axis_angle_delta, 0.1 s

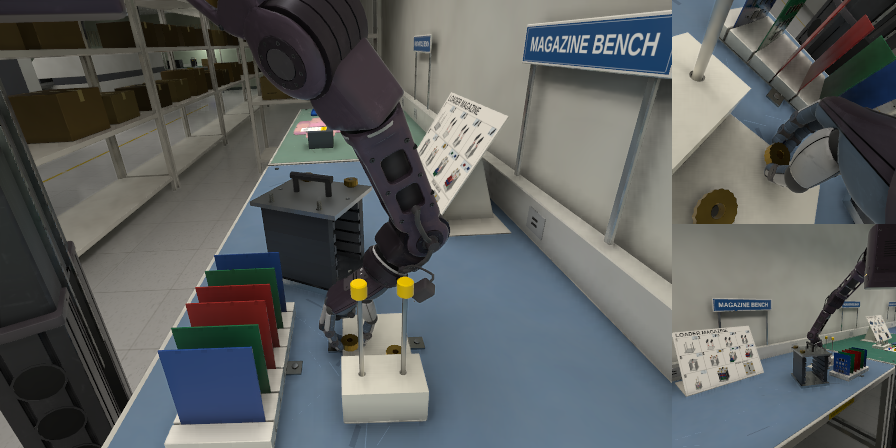R 292 -299 18, 1 0 -100, -86 50 -1, 19, tips 13 24 104, 20 56 105, 5 55 105, -8 34 52, -17 33 47. Base. Camera 78 -677 415, 43 80 -43, 87 -49 -6

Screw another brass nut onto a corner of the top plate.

position: 0.0 0.0 0.0; gripper: 0.4; thumb: 0.2 1.9 -0.6; index: -0.1 -1.0 -0.3; middle: 0.0 -1.0 -0.4; ring: 0.0 0.0 -0.1; little: 0.0 0.0 -0.1
base: 0.0 0.0 0.0
